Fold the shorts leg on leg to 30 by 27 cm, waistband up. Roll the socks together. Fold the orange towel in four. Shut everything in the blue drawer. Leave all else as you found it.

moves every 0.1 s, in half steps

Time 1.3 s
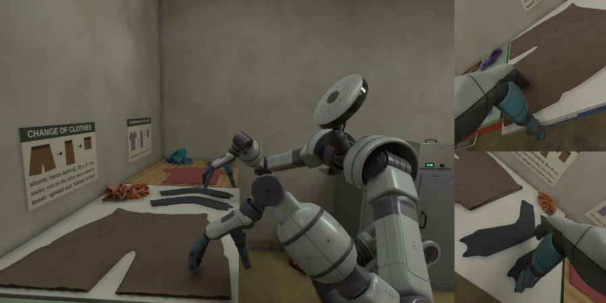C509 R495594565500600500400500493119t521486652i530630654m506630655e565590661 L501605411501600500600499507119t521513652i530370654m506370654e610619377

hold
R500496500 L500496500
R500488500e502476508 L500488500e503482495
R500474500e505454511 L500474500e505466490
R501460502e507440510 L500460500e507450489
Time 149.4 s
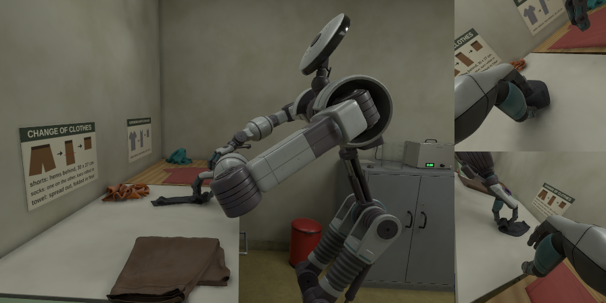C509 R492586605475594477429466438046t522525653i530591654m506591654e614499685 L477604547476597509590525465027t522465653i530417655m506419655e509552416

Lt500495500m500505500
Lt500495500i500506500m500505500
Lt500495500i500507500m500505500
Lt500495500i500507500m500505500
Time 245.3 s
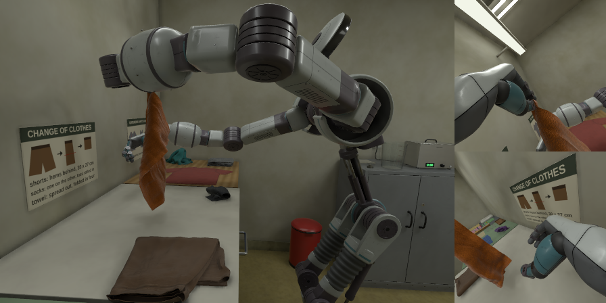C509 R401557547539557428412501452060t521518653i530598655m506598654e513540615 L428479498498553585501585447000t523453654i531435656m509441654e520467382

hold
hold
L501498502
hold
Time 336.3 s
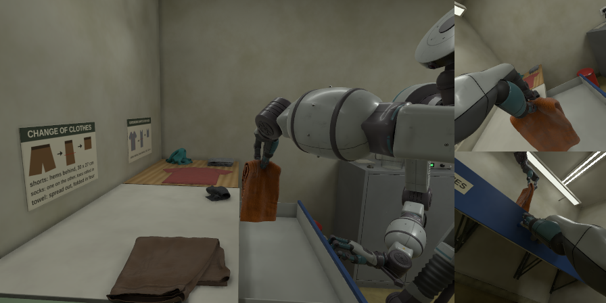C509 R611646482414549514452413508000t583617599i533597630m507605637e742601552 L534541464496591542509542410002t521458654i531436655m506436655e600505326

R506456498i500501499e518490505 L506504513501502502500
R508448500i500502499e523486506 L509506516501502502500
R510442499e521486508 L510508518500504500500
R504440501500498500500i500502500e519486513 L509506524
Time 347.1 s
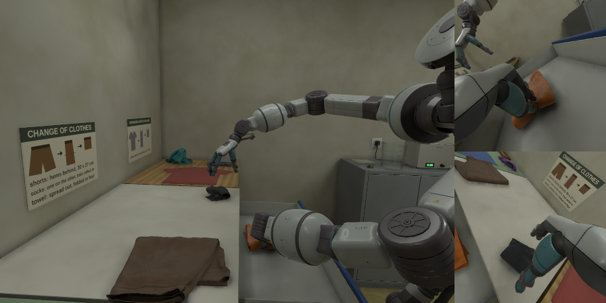C509 R501579572500600500415500448119t521486652i530630654m506630654e627486606 L543634498503591542494542409002t522458654i531436656m506436655e597561364

hold
hold
hold
hold
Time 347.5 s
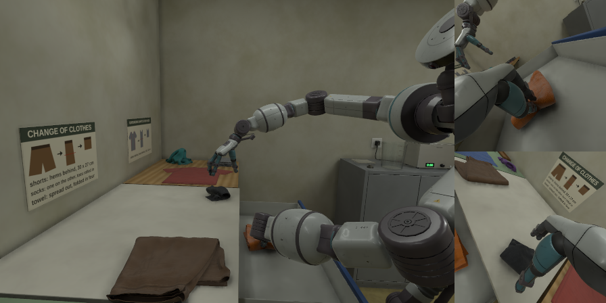C509 R502579572500600500415500448119t521486652i530630654m506630654e627486606 L544634498502591542494542409002t522458654i531436656m506436655e597561364

hold
L500498500498500499500t503466486i498522490m500508495
Lt501486494i499503497m499495498
L501496502496500501500t500506499i500485499m499482500
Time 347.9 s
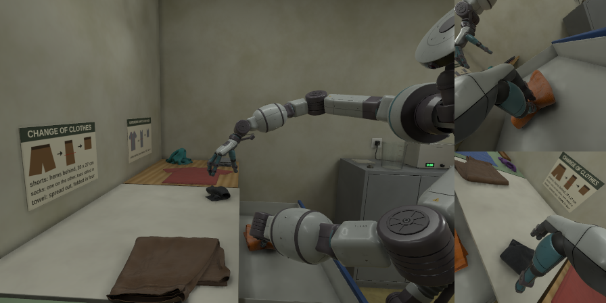C509 R501579572500600500415500448119t521486652i530630654m506630654e627486606 L543634498503591541495541409002t521457654i529435656m506436654e596560364

L501500502496500501500t501511500i501482500m500481500
L499498502496500499500t501514501i500481499m501483501
L500500500496500499500t500509500i500490499m500493500
L500498500t500503500i500498499m500499500
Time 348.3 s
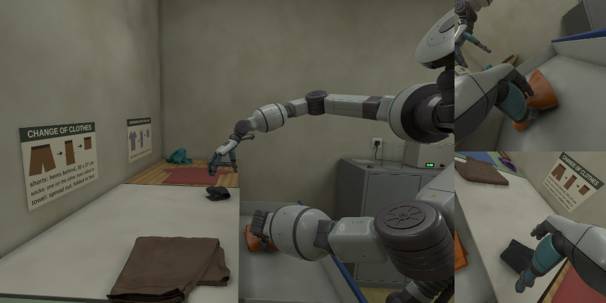C509 R501579572500600500415500448119t521486652i530630654m506630654e627486606 L543634498503592538495538408035t521469653i530414654m506414655e595558365

Li500502500
Lt500499500
Lm500501500
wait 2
L501474502494500500500t500503500i500496500m500496500
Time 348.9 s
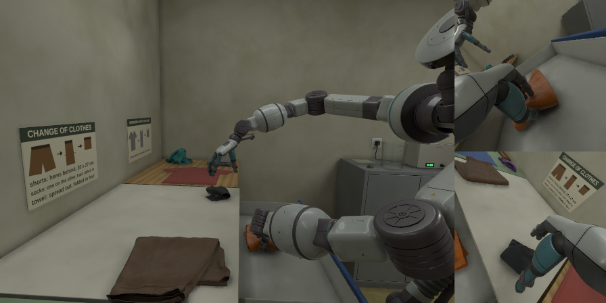C509 R501579572500600500415500448119t521486652i530630654m506630654e627486606 L543633498502593538495538408033t521469653i530416654m506416654e594558365

L501452504487500500500
L500438506482500501500t500503500
L505454511480502502500
L505464530480502502500
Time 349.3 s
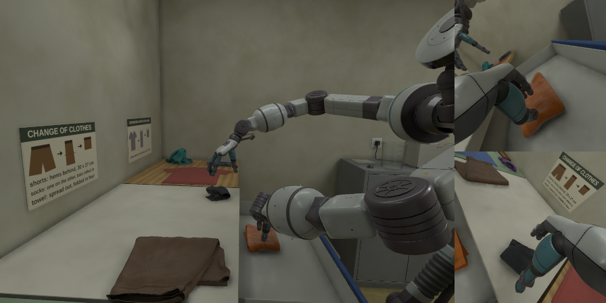C509 R501579572500600500415500448119t521486652i530630654m506630654e627486606 L544624499502596528494528404040t521472653i530412654m506412654e587543365

L506474555479500500500
L508482583477500501500
L509486602478500502500
L510492603478500502500e464452623
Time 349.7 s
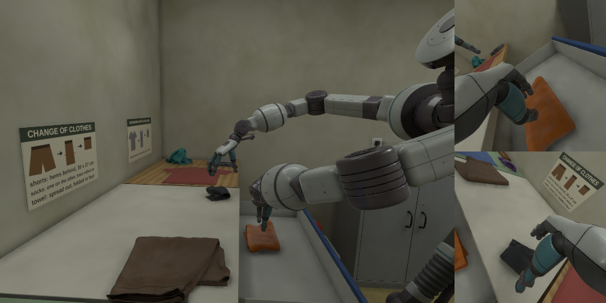C509 R501579572500600500415500448119t521486652i530630654m506630654e627486606 L545620513501599513494513401040t521472653i530412654m506412654e577530382

L510498595480500502500e475462620
L507506588482500501500e486474613
L507512579484500503500
L507522573486500502500
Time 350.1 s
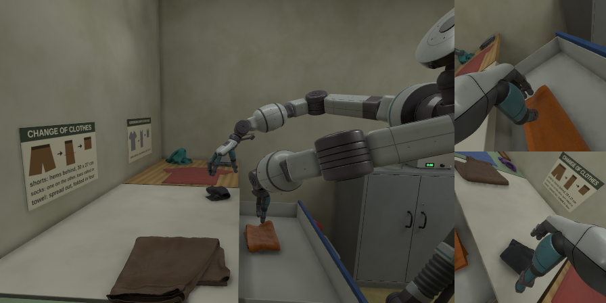C509 R501579572500600500415500448119t521486652i530630654m506630654e627486606 L547621531501600500494500400040t521472653i530412654m506412654e574525405

L505522567488500503500
L505526559488500503500
L504524549490500503500e514518567
L503516530e510520541
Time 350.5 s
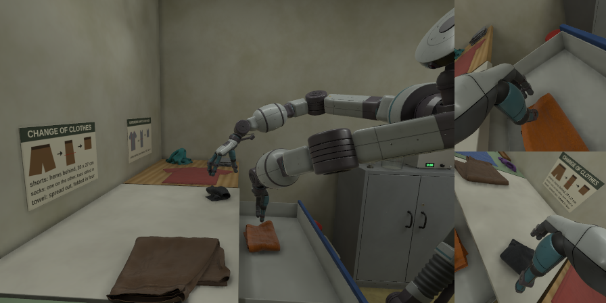C509 R501579572500600500415500448119t521486652i530630654m506630654e627486606 L548626543500600492493492401040t521472653i530412654m506412654e575526422

hold
hold
L499498498500500500500
hold
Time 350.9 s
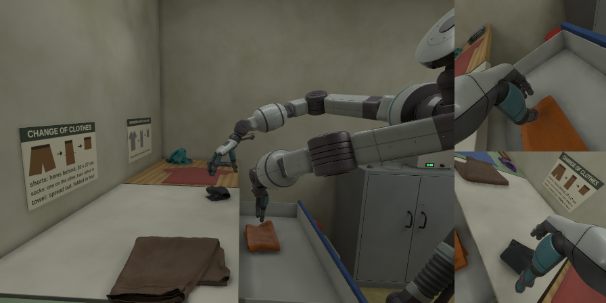C509 R501579572500600500415500448119t521486652i530630654m506630654e627486606 L548627544500600491494491401040t521472653i530412654m506412654e576528424

hold
L499510502502500499500
L494528502504500501500
L492544500506500500500
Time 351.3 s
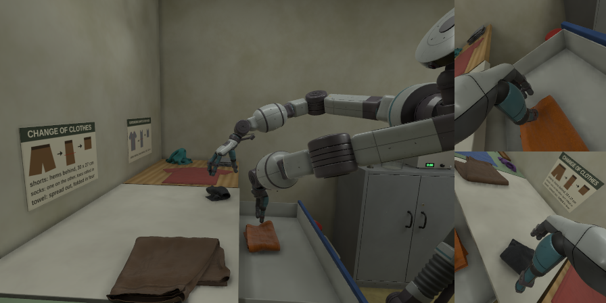C509 R501579572500600500415500448119t521486652i530630654m506630654e627486606 L547629544500600492494492401040t521472653i530412654m506412654e577530424

L492548502508500500500
L494538502508498500500
L498524501
L498510501
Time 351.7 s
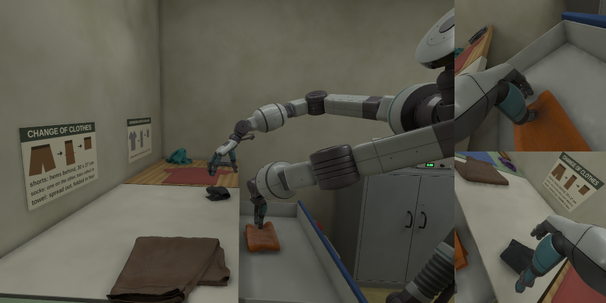C509 R501579572500600500415500448119t521486652i530630654m506630654e627486606 L546637545500600497494497400040t521472653i530412654m506412654e579537424

R500500500 L501506502
L502506499
L500506500
L500504500
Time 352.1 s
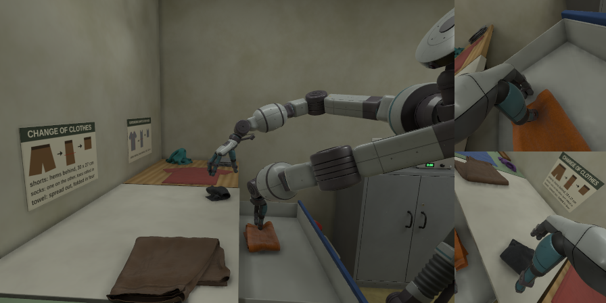C509 R501579572500600500415500448119t521486652i530630654m506630654e627486606 L546637545500600497494497400041t521472653i530412654m506412654e579537424

L500504500
hold
hold
Lt500496500i500503500m500503500
Lt500495500i500505500m500505500
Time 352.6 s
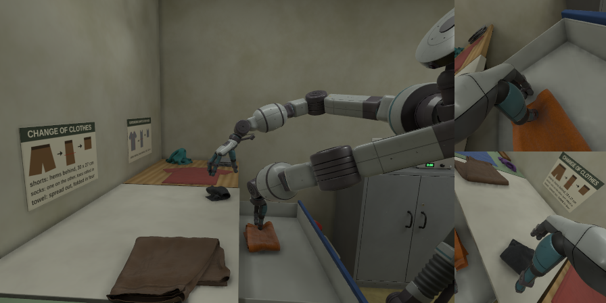C509 R501579572500600500415500448119t521486652i530630654m506630654e627486606 L546638545500600496494496400038t521472653i530413654m506413654e579538425

Lt500495500
Lt500495500i500505500m500505500
Lt500495500i500505500m500505500
Lm500505500
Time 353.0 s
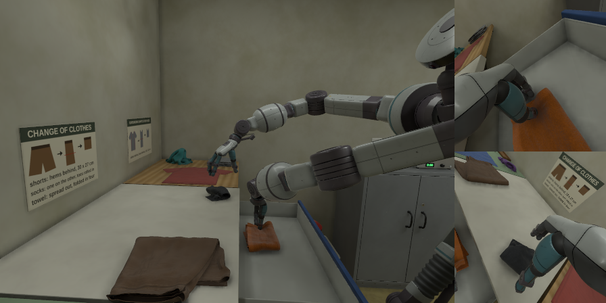C509 R501579572500600500415500448119t521486652i530630654m506630654e627486606 L546637545500600496494496400028t521467653i530419655m506420654e579537425

Lt500495500i500505500m500505500
Lt500495500i500505500m500505500
Lt500495500i500505500m500505500
Lt500494500i500505500m500505500
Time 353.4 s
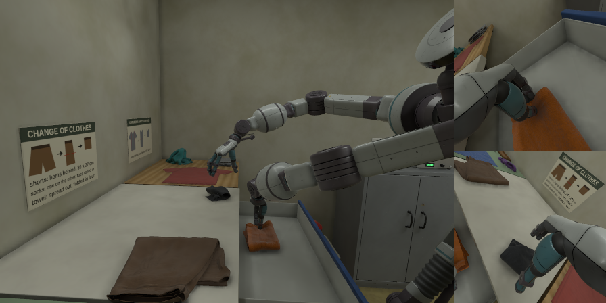C509 R501579572500600500415500448119t521486652i530630654m506630654e627486606 L546637545500600496494496400018t521464654i530425655m506426654e579537425

Lt500494500i500505500m500505500
Lt500493500i500505500m500505500
L500506500t500493499i500505500m500505500
Lt501492499i500506500m500505500
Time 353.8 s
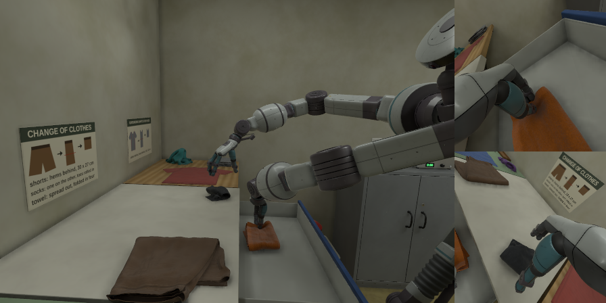C509 R501579572500600500415500448119t521486652i530630654m506630654e627486606 L546637545500600496494496400008t521459654i530430655m506432655e579537425

Lt501497499i500506500m500505500
Li500507500m500505500
Li500508499m500505500
Lt501491498i500508497m500502499
